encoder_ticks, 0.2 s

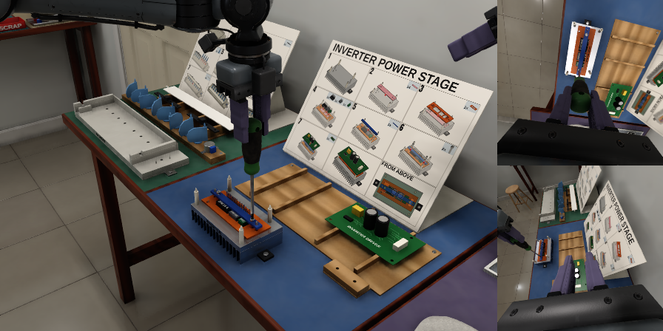R joints 60 59 -93 98 -29 19 -136, 462 -166 381, 12 76 -64, 99 -16 0, 22. L joints -17 15 -39 113 -13 -89 -44, 231 64 247, 2 -1 -100, 99 -14 2, 31. Torso joints 766. Base. Camera -281 -431 601, 62 60 -51, 70 -72 -1
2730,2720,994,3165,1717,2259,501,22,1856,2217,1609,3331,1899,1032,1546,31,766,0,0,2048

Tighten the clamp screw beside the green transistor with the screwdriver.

2731,2720,994,3166,1717,2259,501,22,1845,2190,1667,3322,1740,1041,1313,22,766,0,0,2048
